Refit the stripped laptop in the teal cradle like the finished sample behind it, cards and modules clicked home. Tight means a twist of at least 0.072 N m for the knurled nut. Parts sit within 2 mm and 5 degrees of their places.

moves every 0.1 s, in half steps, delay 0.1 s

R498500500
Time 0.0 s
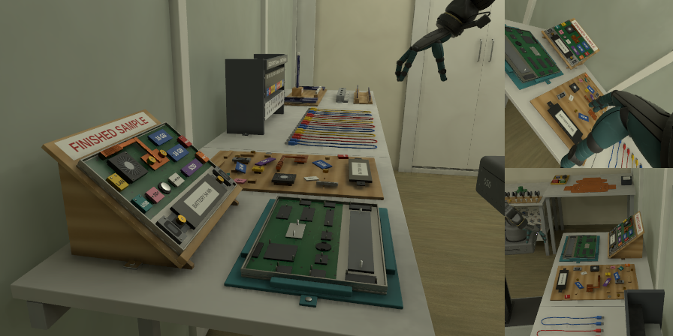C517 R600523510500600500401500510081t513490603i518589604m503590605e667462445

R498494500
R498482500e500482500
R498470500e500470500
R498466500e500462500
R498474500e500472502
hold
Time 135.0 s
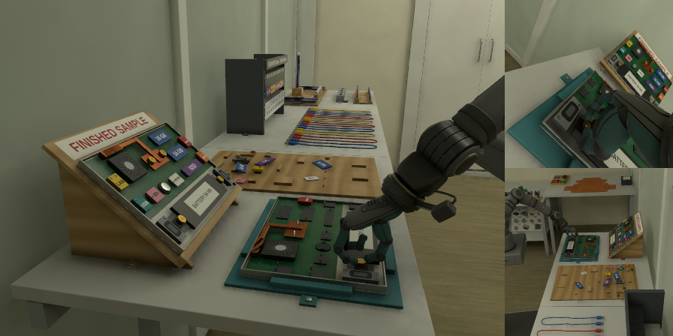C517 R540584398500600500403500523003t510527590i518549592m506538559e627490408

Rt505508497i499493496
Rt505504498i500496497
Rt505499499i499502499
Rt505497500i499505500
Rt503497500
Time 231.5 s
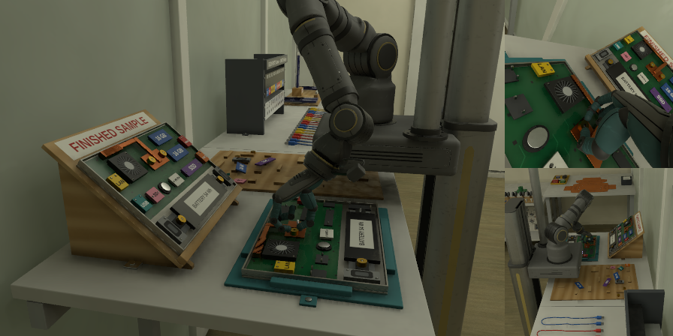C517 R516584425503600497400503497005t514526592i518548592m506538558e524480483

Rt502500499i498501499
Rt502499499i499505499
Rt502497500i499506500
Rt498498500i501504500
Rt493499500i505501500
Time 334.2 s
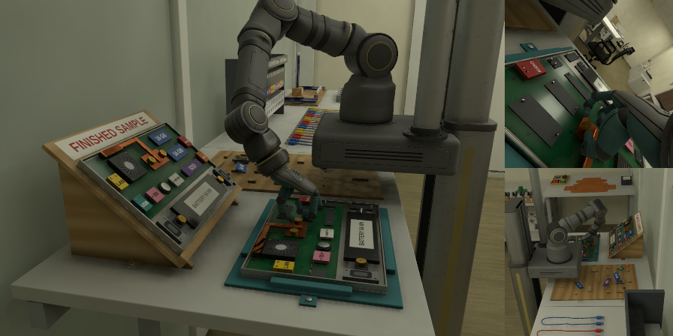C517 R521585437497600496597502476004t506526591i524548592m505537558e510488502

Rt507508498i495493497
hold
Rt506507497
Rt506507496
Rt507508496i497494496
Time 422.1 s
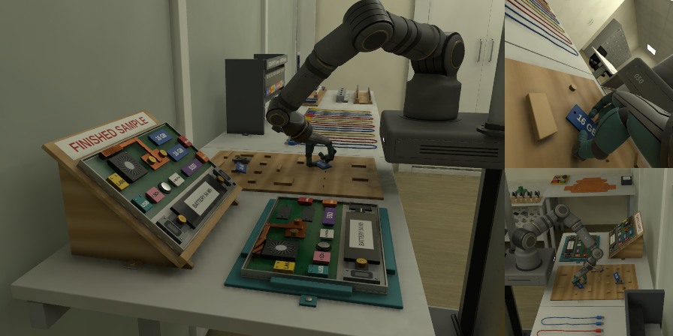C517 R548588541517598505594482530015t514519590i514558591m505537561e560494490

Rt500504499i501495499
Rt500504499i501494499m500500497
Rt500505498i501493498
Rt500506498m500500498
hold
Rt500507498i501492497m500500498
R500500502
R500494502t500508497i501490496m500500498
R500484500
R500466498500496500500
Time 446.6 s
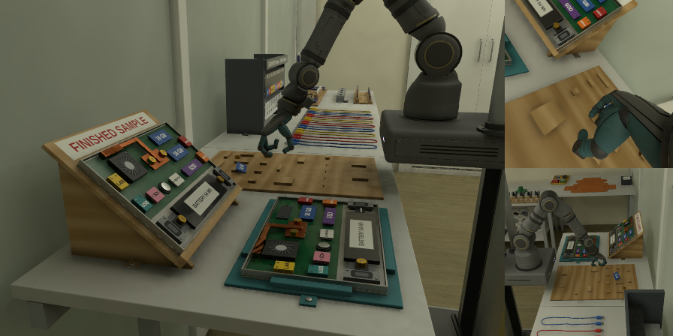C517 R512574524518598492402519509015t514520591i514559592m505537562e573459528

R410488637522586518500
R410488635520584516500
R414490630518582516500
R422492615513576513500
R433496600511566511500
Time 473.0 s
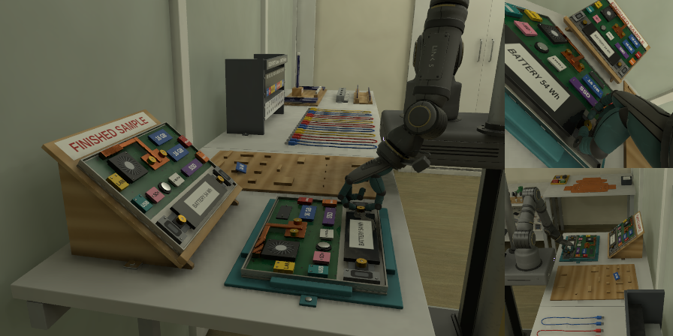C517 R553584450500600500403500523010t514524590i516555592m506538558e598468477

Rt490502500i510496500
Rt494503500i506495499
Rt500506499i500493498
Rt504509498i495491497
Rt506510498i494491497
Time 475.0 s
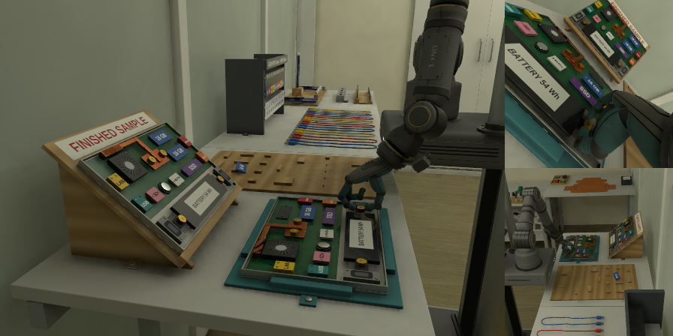C517 R553584450500600500403500523009t513524590i518554592m506538558e598468477

Rt492502500i507496500
Rt497504499i502495499
Rt503508499i497492498
Rt506510498i495490497
Rt507507498i496493497
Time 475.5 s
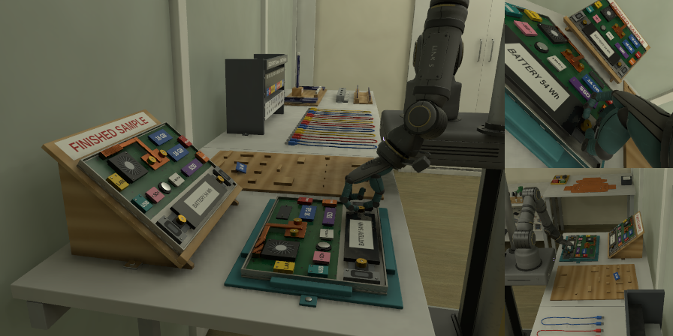C517 R553584450500600500403500523001t506529590i522546591m506538558e598468477

hold
Rt507507497i496495497
Ri496495496
Rt507507496i496495496
Rt507507496i496494496
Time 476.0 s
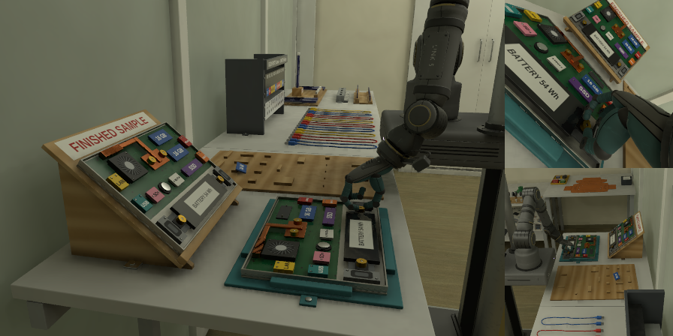C517 R553584450500600500403500523003t510528591i520548592m506538558e598467477

Rt507508496
Rt506508496
hold
Rt503499500i499501500
R500502500t503498499i499504500
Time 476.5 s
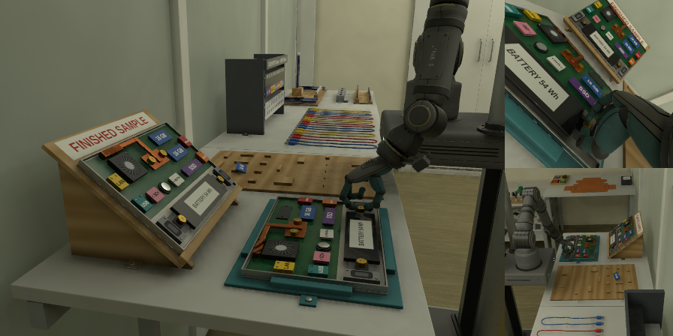C517 R553584450500600500403500523005t514526591i516550592m506538558e598467477

Rt502497499i498505500
Rt499498500i501504500
Rt494499500i505501500
Rt490501500i509498500
Rt490502500i509497500
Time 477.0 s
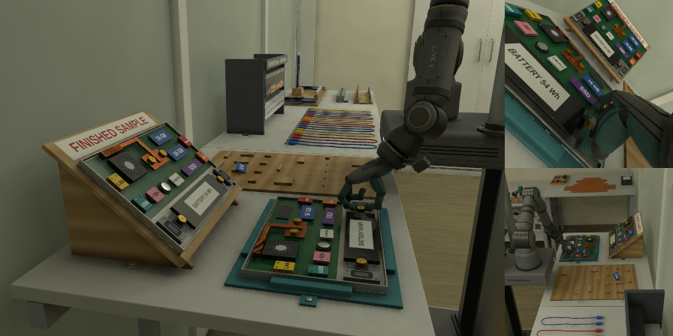C517 R553584450500600500403500523009t511524590i520554592m506538558e598468477

Rt494503500i504496499
Rt501506499i499493498
Rt505509498i495490497
Rt506509498i495491497
Rt507507498
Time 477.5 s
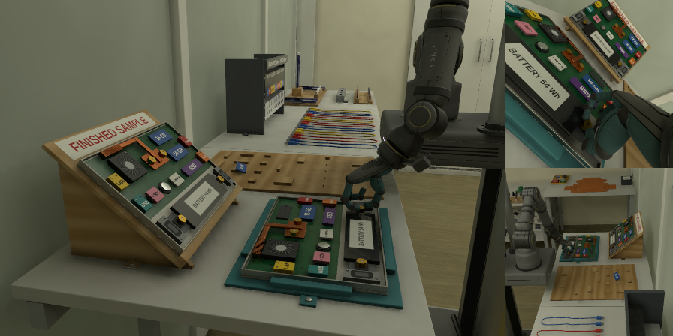C517 R553584450500600500403500523001t506529590i522546591m506538558e598468477

hold
Rt508507497
Ri496495496
Rt508507496i495495496
hold
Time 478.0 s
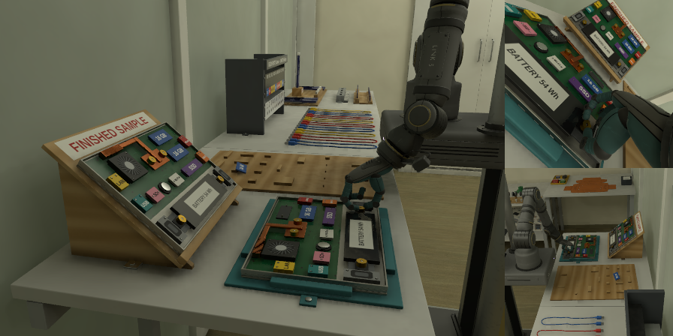C517 R553584450500600500403500523003t510528591i520548592m506538558e598468477

Rt507508496i497493496
hold
hold
Rt503499499i499502499
Rt502497499i498505499
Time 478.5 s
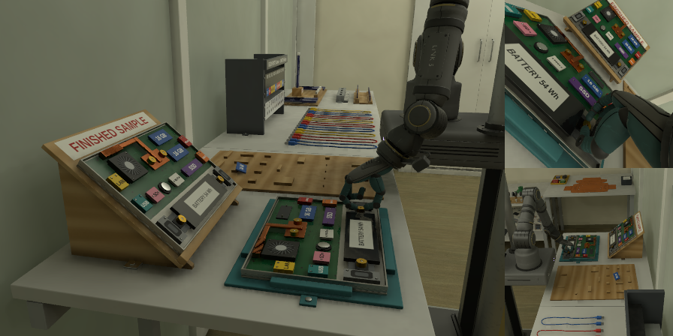C517 R553584450500600500403500523005t515526591i516550592m506538558e598468477

Ri499505500
Rt496498500i503503500
Rt492500500i508499500
Rt489502500i509497500
Ri506496500
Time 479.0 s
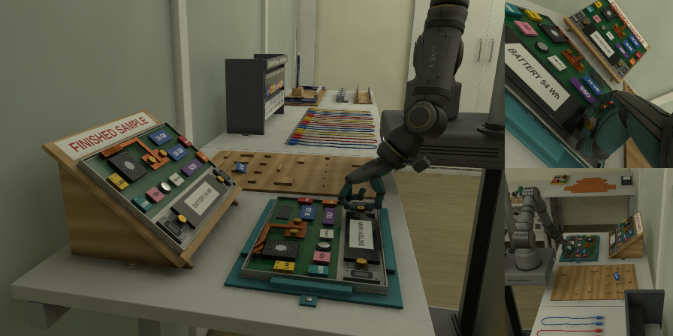C517 R553584450500600500403500523008t508525590i522553592m506538558e598468477

Rt498505500i501494499
Rt504508499i497491498
Rt507510497i495490496
Rt507507498
Ri496495497
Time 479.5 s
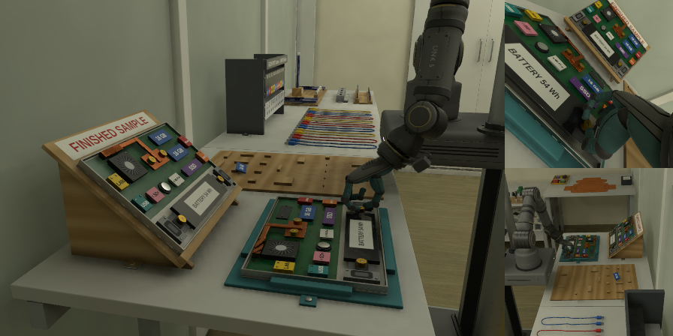C517 R553584450500600500403500523000t507529590i523546591m506538558e598468477

Rt507506497
hold
Rt507507496i496494496
Rt507507496i496494496
Ri496494496
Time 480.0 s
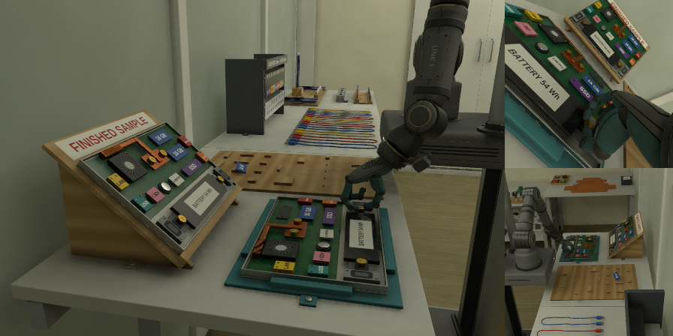C517 R553584450500600500403500523004t511527591i519549592m506538558e598468477

Rt506508496
hold
Rt501499500i499501500
Rt500498500i499504500
Rt500497500i499505500
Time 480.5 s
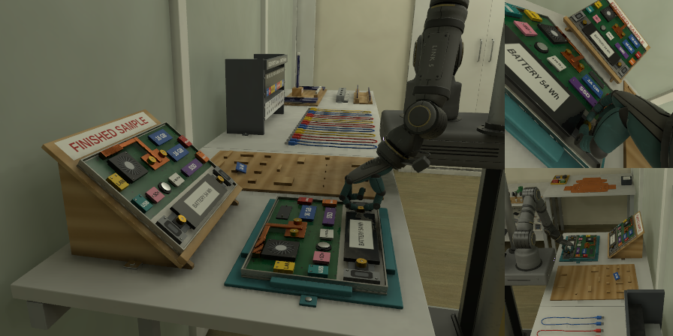C517 R553584450500600500403500523006t516526590i515551592m506538558e598468477

Rt497497500i502504500
Rt493499500i506501500
Rt490501500i510498500
Rt490502500i508496500
Rt495504500i503495499
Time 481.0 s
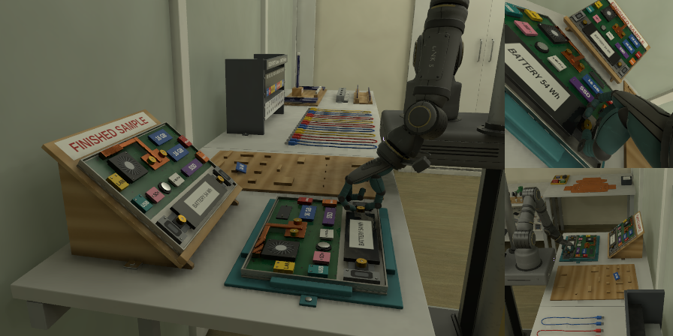C517 R553584450500600500403500523008t506525590i524553592m506538558e598468477

Rt502507499i498492498
Rt506510497i495490496
Rt507507498i495492497
Rt507506498
Rt507506497
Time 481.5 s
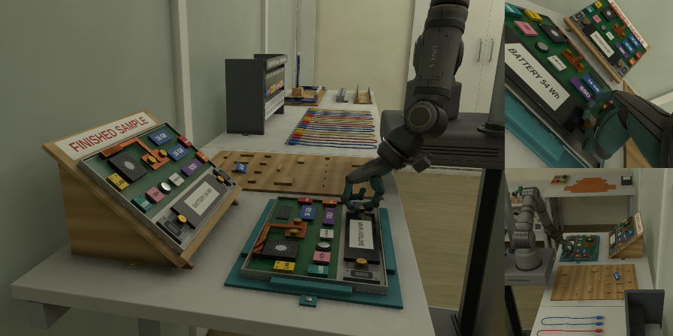C517 R553584450500600500403500523001t507528591i522547592m506538558e598468477

Rt507507496i497494496
Rt507507496i497494496
Rt507508496i496494496
Rt507508496
hold
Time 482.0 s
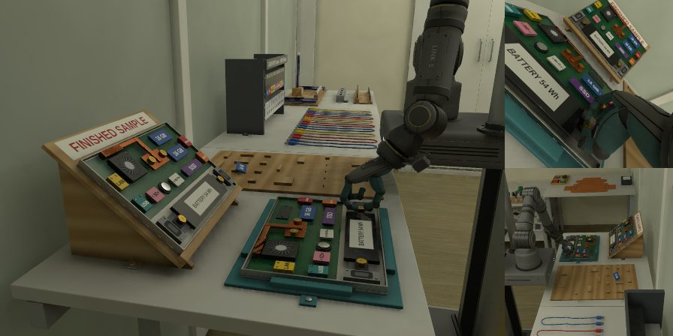C517 R553584450500600500403500523004t512527591i517549592m506538558e598468477

Rt505508496
Rt503499499i499501499
Rt502498499i498503499
Rt502497500i499505500
Rt499497500i500504500
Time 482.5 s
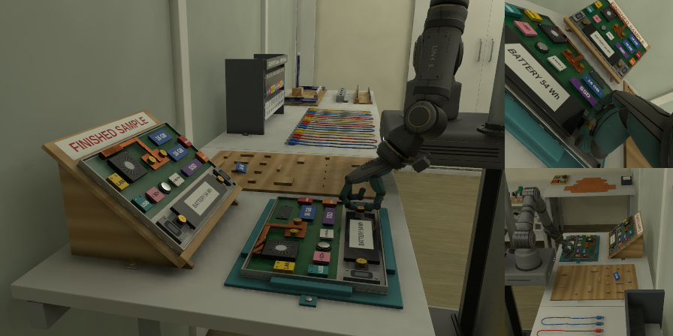C517 R553584450500600500403500523007t516525590i515552592m506538558e598468477

Rt495499500i504502500
Rt491500500i508499500
Rt490502500i509497500
Rt493503500i505495500
Rt499506500i500493499
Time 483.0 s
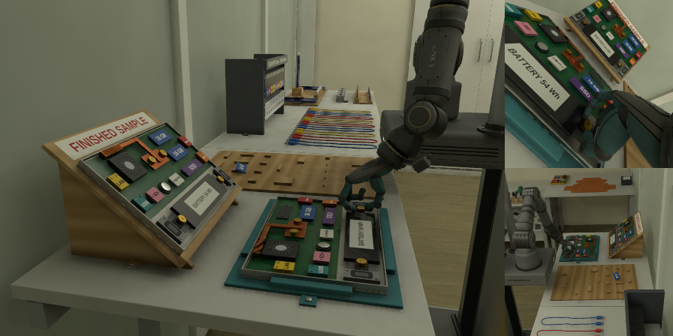C517 R553584450500600500403500523007t505526590i524552592m506538558e598468477

Rt505509498i496491497
Rt507510497i495491496
Rt507507498
hold
Rt507506497
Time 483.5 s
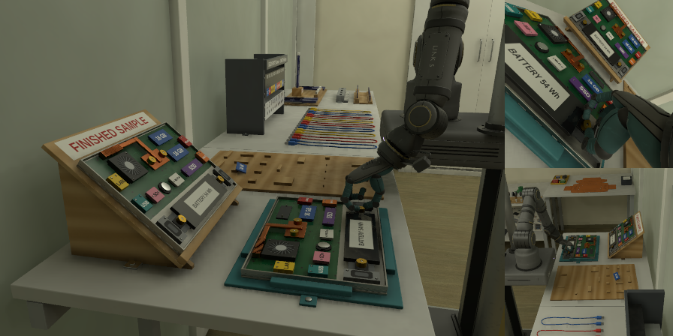C517 R553584450500600500403500523001t507529591i522547592m506538558e598468477

Rt508506496i496494496
Rt508507496
Ri496494496
Rt507508496i497494496
Ri497493496
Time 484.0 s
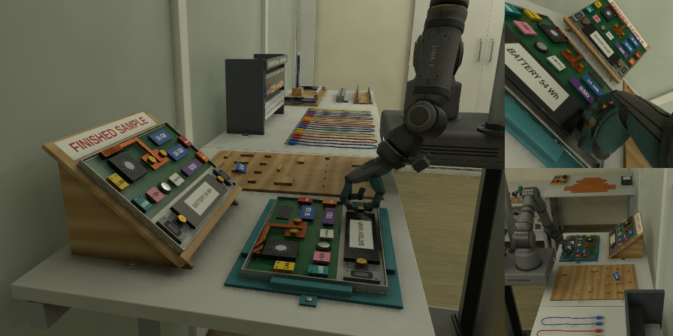C517 R553584450500600500403500523004t512527591i518549592m506538558e598468477

hold
Rt503499499i498502499
Rt502497499i499504499
Ri500505500
Rt497498500i503503500
